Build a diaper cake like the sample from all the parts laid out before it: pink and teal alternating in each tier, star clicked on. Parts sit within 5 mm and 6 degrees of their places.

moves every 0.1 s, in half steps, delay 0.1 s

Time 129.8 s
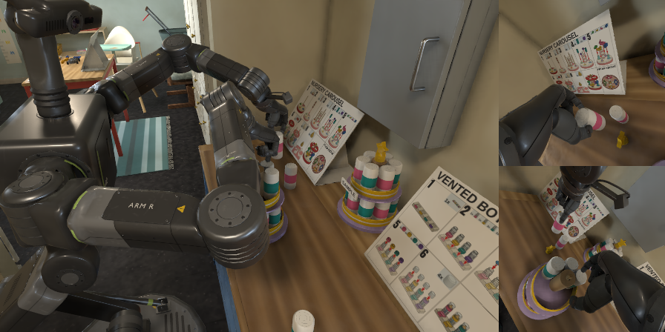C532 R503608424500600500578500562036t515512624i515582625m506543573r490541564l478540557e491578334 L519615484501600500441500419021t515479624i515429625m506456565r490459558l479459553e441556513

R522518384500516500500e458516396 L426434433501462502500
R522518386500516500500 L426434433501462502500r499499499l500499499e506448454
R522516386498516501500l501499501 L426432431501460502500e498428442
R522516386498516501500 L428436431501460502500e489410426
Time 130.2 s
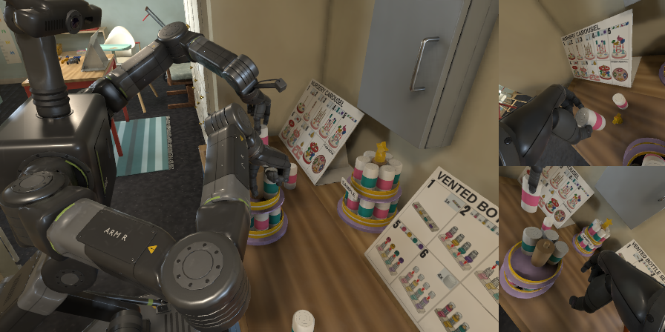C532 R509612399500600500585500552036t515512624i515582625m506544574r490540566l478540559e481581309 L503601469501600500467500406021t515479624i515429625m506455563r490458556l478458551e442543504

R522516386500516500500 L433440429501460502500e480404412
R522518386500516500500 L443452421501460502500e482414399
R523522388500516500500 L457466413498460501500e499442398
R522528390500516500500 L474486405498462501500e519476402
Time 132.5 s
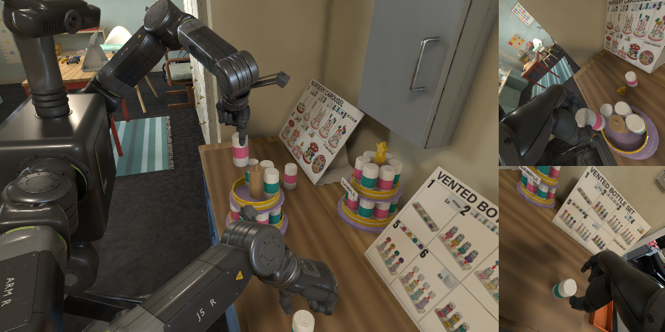C532 R523632340500600500597500524036t515512624i515582625m506544574r490540566l479539559e444584277 L491592436500600500516500401021t515479624i515429625m506455563r490458556l478458551e447529469

L498510501
R498500501 L498524501
R498510501 L496542501
R499524503 L496552501
R497540503 L496564501499500498500
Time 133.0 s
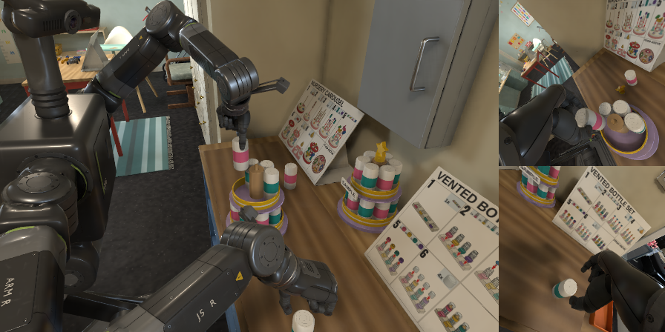C532 R523633339500600500597500524036t515512624i515582625m506544574r490540566l479539559e444584277 L491598435500600500516500401021t515479624i515429625m506455563r490458556l478458551e449532469

R497550503t500503500i500497500 L498568501e525536505
R496548501t500505500i500495500 L499564503499500498500
R499536503i500495500 L498554501t501490498i501510498r500499500
R499518503t500504500i500495500 L497544503500500500500t500497500i500504500e518530505
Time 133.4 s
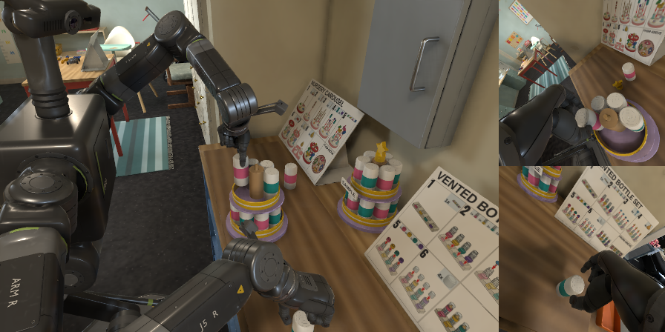C532 R522641340500600500597500524033t515514624i515579625m506544574r490540566l479539559e444585277 L491610435501600500516500401021t515479624i515429625m506455563r490458556l478458551e452537470

Rt500504500i500495500 L496536501501500502500t500501500i500499500r500501500
Ri500495500 L498520501t500501500i500499500r500501500
Rt500504500i500495500 Lt500501500i500498500
Rt500499500i500495500 Lt500502500i500498500
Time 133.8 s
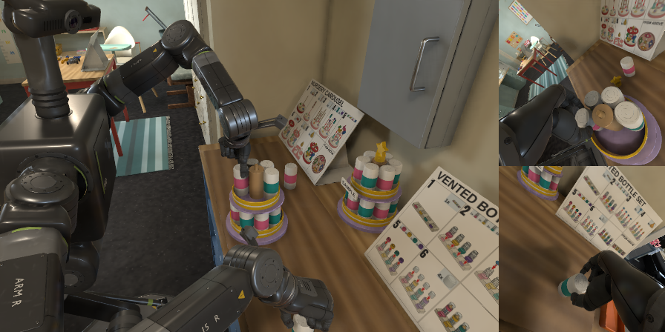C532 R523644340500600500597500524025t515518624i515573625m506544574r490540566l479539559e445586277 L491618435500600500516500401025t515481624i515427626m506455563r490459556l478458551e455542471

R498494501t500504499i500495499 L497496503t500503500i500498500
R498482501t501510498i501491498m500500497r500500497l500500498 L499482503
R496466506498502501500t501516497i501488497l501500497 L499464503t500501500i500498500m500501502r500500502l500501501
R488446527498504501500i502488497m500500497r500500497 L499436504500502500500m500501506r500500504l501502503e480468498
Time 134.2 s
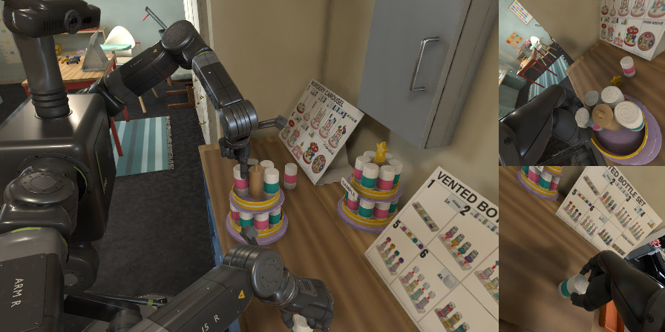C532 R523643340500600500597500524024t515519624i515571625m506544573r490540565l479539559e444586277 L491617435500600500516500401028t515483624i515425626m506455563r490459556l478458551e455541471

R477434552500508500500t501515497i502486497m500500497r500500497l501501497 L503422510500504500500t500501500i500497500m500502507r500501503l501502506e472456496
R467428575500510500500m500500497 L517432522500510500500t500505500i500494500m500501507r500501506l500500504e470456499
R464430585500512500500t501514498m500500497r500500497l500500498 L534462540500516500500m500500505l500501502e483478512
R462434592500512500500m500500497r500500497l500500498 L552498559500524500500r500500504l500500502e498504532
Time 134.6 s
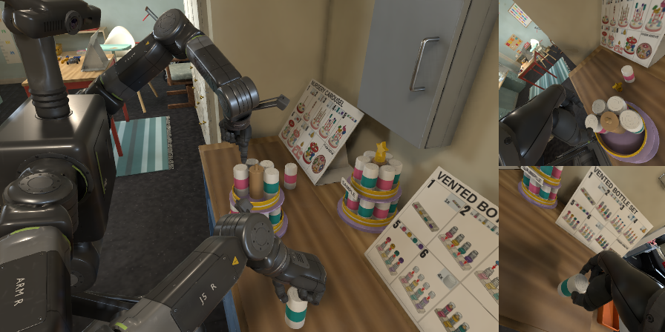C532 R518630350500600500598500519022t515521624i516571625m506544568r490540561l479540555e451585280 L494603438500600500511500401032t515486624i515420626m506457571r490460562l478460556e450533472

R463434594500514500500 L567526573500530500500m500499502r500500502e507522542
R462432592498514501500m500500497r500501497l500501498 L574542579500534500500r500500502e510530545
R462432592498514501500 L574546579500534500500l501500501e510532543
R460430592501514502500e587468583 L574546579499536498500e513544553
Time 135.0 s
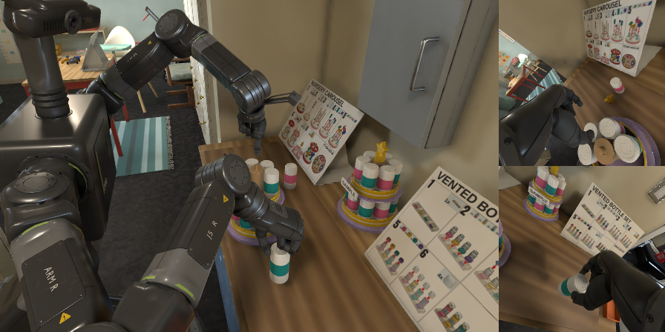C532 R511618368501600500600499509021t515521624i516571625m506544565r490541558l479540553e468584292 L507608452499600500491500400036t515489624i515418626m506456574r490460565l478460558e451538481

R458432593501514502500m500501498r500501499l500501499e582456591 L571548578499536498500l500500501e516564562
R458432593500514500500e573432596 L571554576499536498500l500501501e515566560
R458432593498514501500e558406601 L567562573501534497500
R462432592498514501500r499501499e537388597 L563564566501534497500e505530522
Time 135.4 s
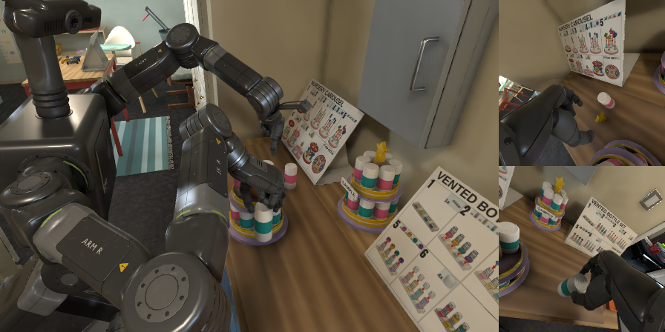C532 R503605386500600500600500499022t515521624i516571625m506545563r490542557l478541551e482571311 L521619467499600500468499405036t515489624i515418626m506456574r490460566l478461559e453550491

R460434592500514500500e520380601 L555564560499532498500e508546531
R465444595500514500500e503378602 L542548545499524496500e505542530
R470458598501512502500e492390606 L527538531499516498500e505542523
R482474602501512502500e483402610 L515516514
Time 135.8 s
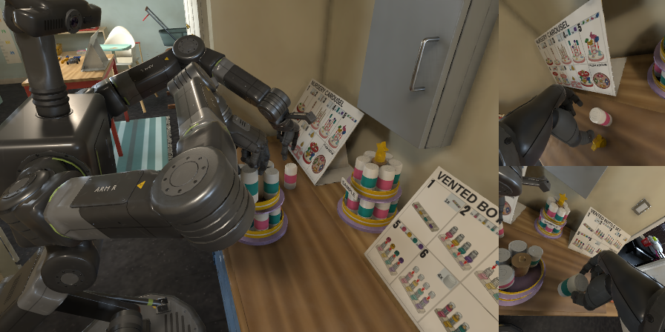C532 R497594401500600500600500491022t515521624i516571625m506545563r490542556l478542551e484553326 L530629477499600500452499412036t515489624i515418626m506456574r490460566l478461559e454556495

R489490598500512500500e488436609 L504506505499504498500
R496500579500510500500e498472591
R497504558502508499500e504496566
R500502534 L499496496
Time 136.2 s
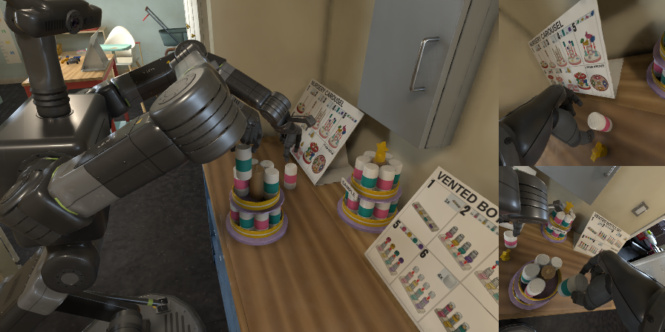C532 R494592420500600499599500483022t515521624i516571625m506545563r490542556l478542551e481539347 L532632480500600500448500414036t515489624i515418626m506456574r490460566l478461559e454558497

R500502519
hold
R497498503
hold
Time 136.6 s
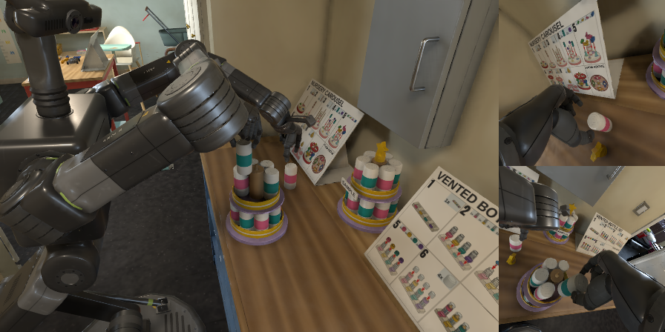C532 R494592425500600500598500481022t515521624i516571625m506545563r490542556l478542551e482539352 L532632479500600500448500414036t515489624i515418626m506456574r490460566l478461559e454558497

R497498499
hold
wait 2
R499498496 L499498496
R498500494
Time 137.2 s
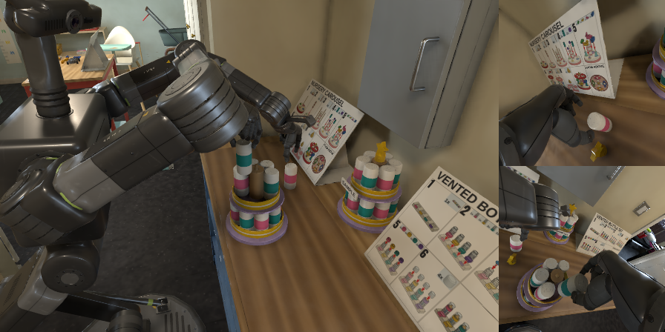C532 R494592425500600500598500481022t515521624i516571625m506545563r490542556l478542551e482540352 L532632479500600500448500414036t515489624i515418626m506456574r490460566l478461559e454558497

hold
hold
hold
R499510498
R501524497t502514497r500501500
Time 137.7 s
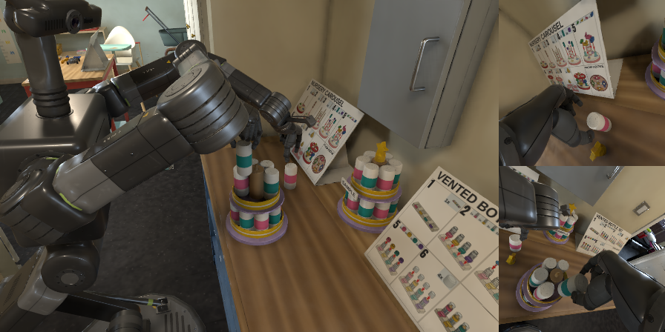C532 R494593425500600500598500481022t515521624i516571625m506545563r490542556l478542551e482540351 L532632479500600500448500414036t515489624i515418626m506456574r490460566l478461559e454558496

R501540496
R499550496
R497562499501500497500
R497568499e513526508 L497496499
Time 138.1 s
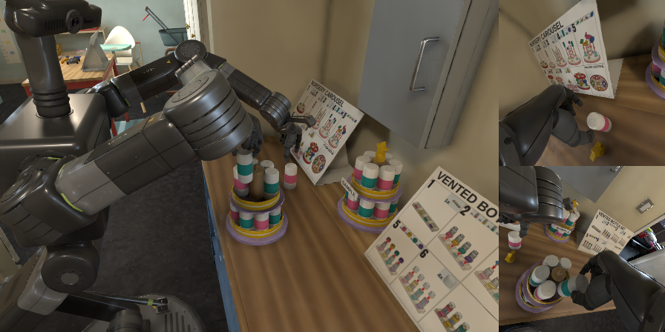C532 R495600424500600500598500481021t516521624i516570625m506545563r490543556l478542551e484543352 L532632479500600500448500414036t515489624i515418626m506456574r490460566l478461559e454558496

R496566499
R497556499t501511498i501489498 L497498499
R497546499t500504499i500496499 L497510499
R499536498499502503500t500499500i500501500 L498526501
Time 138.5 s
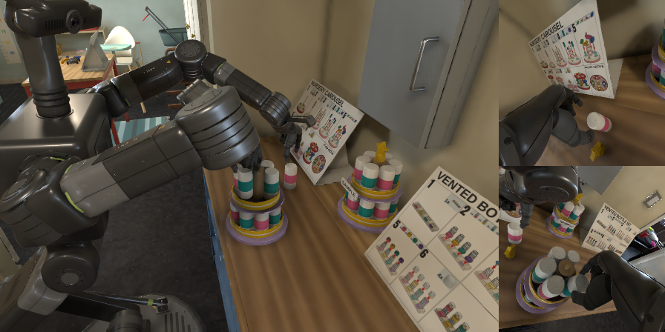C532 R494614424501600501598499481022t516521624i515571625m506545563r490543556l478542551e487550354 L532632479500600500448500414036t515489624i515418626m506456574r490460566l478461559e454558496

R497520499t500499500i500501500 L498542501
R498506501t500498500i500502500 L499550498t500497500i500503500
Rt500498500i500502500 L499544498t500495500i500505500
R499496498t500497500i500503500 L497536499e508518493
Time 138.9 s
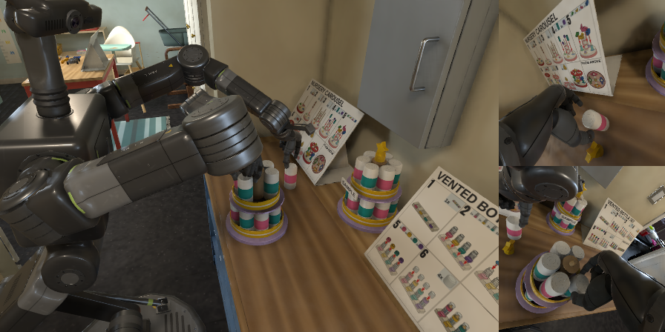C532 R494618424500600500598500480025t516519624i515573625m506545563r490543556l478542551e487551355 L532640479500600500448500414034t515487624i515419626m506456574r490460566l478461559e456564496

R499482498 L498518501t500496500i500505500
R501466496i500503500m500499505r500500503l500499503 Lt500496500i500505500
R509456482t500494500i500508500m500498507r500498506 Li500505500
R521458462t499488500i500513500m500499508r500499504l501497504 Lt500496500i500506500
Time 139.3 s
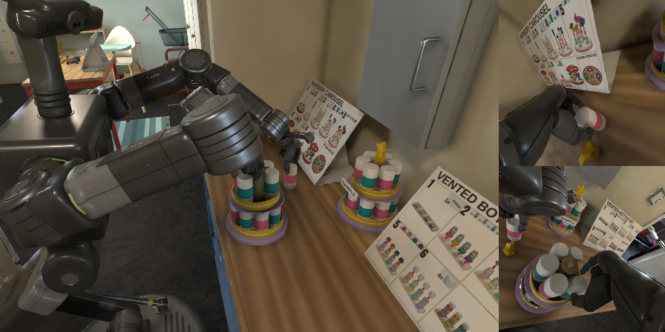C532 R495614424500600500598500480029t516516624i515576625m506544565r490543558l478541553e487549352 L532644479500600500448500414026t515482624i515426626m506456574r490460566l478461559e456564496

R540474435t499484500i500516500m500500506r500497504l501499504e492494423 Lt500496500i500506500
R554494413t500482500i500517500m500500504r500498504l501499504e490504404 L499496496t500498500i500503500
R561506403t500484500i500516499m500500503 L499482496t500493499i501507498m500500499r500500499l501500499
R563508400t500488499i500512498l500500502 L498464494t501487498i502513497m500500497r500500497l501500497
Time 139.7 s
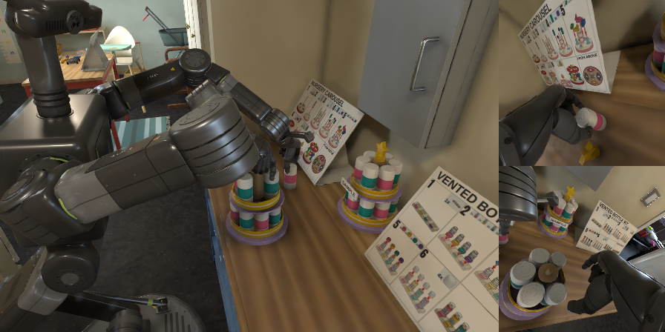C532 R504610411500600500598500480058t515497624i515597626m506543573r490540564l479539558e485550335 L532644479500600500448500414024t515481625i515428626m506456574r490460566l478461559e456564495

R559508403r500501502 L497442476500508500500t501485497i502514496
R559508403l500500501 L494426454500516500500t501484497i501514497m500500497r500500497l501500497
R561506403e468524412 L491416432500522500500i501515497m500500497r500500497l501499497
R561508403t500499500e466526419 L489416420500526500500m500500497
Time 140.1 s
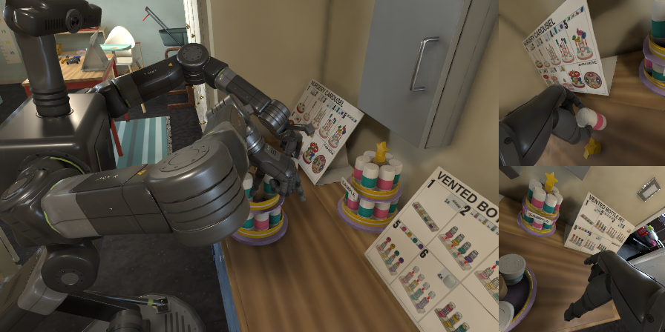C532 R516612392499600500598501480071t515489623i515606624m506543574r490540566l478539559e481556316 L532632473500600500443500418021t515479624i515430625m506456570r490460562l479461556e455557495

R561506403e464526426 L491416413500528500500m500500497r500500497l500500498
R561508403e464528432 L492416415500528500500m500500497r500499497l500500498
R559506408e465524444 L490418415500528500500e497458463
R553506416499500498500e470522453 L490416415500528500500m500500497r500499498l500499498e494458462
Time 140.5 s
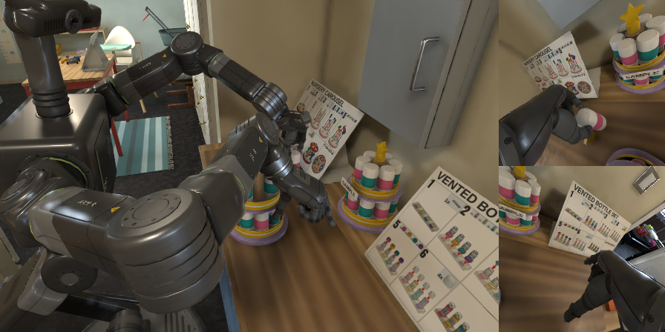C532 R527614375499600500598501481072t515488623i515606624m506543574r490540566l478539559e475559306 L531618458500600500430500428021t515479624i515430626m506456567r490460559l479461553e454551490

R541502437 L490416415500528500500e495462459
R526502456 L490416415500528500500m500499498r500499498l500499499e496470461
R512500479 L485422419498530501500e497472463
L476430424498528501500
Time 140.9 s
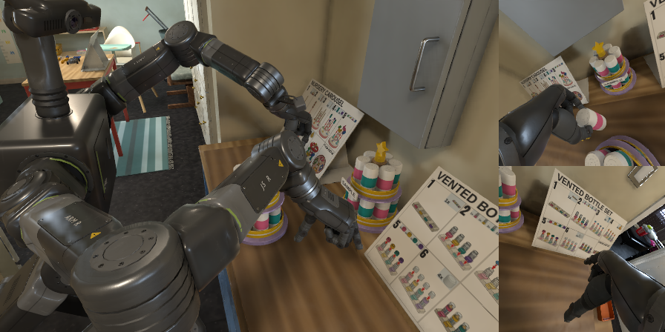C532 R537615361500600500598500481072t515488623i515606624m506543574r490540566l478539559e470563298 L530600439500600501417500445021t515479624i515430626m506456564r490459557l479459551e453542481

L457446436500528500500m500500499r499499499l500499499
L434464445500528500500
R497496503 L414482460500528500500e474474525
L405496472498526501500e472476532
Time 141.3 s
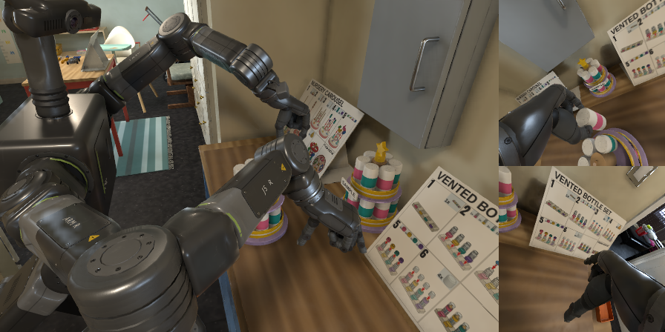C532 R537615361500600500598500481072t515488623i515606624m506543574r490540566l478539559e470563298 L521591426500600501408500462021t515479624i515430626m506455563r490458556l478458551e449536482

L417504482498520501500e476482529
L438504488498514501500
L462504493500510500500
L478500497
